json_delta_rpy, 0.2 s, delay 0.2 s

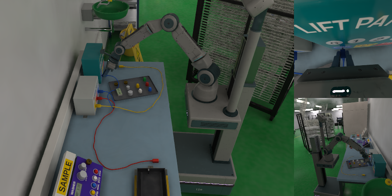R 716 -121 52, 48 4 -88, 8 -100 -1, 16. Base. Camera 385 1336 1052, 2 -78 -63, -100 -5 3

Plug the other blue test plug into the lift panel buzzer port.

{"arm": {"position": {"x": 2.9, "y": 1.0, "z": 0.1}, "grip": 0.00}}
